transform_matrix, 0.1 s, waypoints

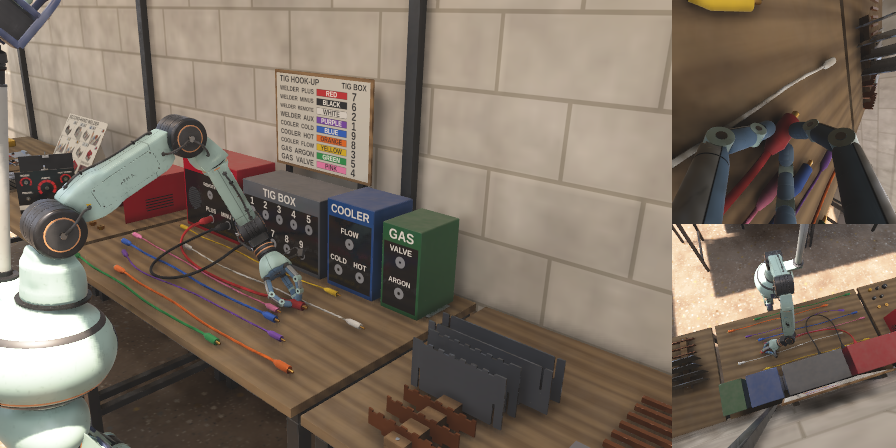R 496 -235 23, -2 -76 -65, -75 -42 51, 20, tips 0 -20 145, 14 7 143, -15 12 144. Base. Camera -529 -1393 782, 68 66 -33, 70 -71 1
matrix: 0.657 -0.754 -0.023 0.496 -0.504 -0.416 -0.757 -0.235 0.561 0.509 -0.653 0.023; gripper: 0.020; thumb: 0.000 -0.020 0.145; index: 0.014 0.007 0.143; middle: -0.015 0.012 0.144
base: 0.000 0.000 0.000

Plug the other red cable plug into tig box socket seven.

matrix: 0.657 -0.753 -0.025 0.496 -0.506 -0.417 -0.755 -0.234 0.558 0.509 -0.655 0.021; gripper: 0.006; thumb: 0.000 -0.005 0.139; index: -0.001 0.000 0.135; middle: 0.000 -0.002 0.135
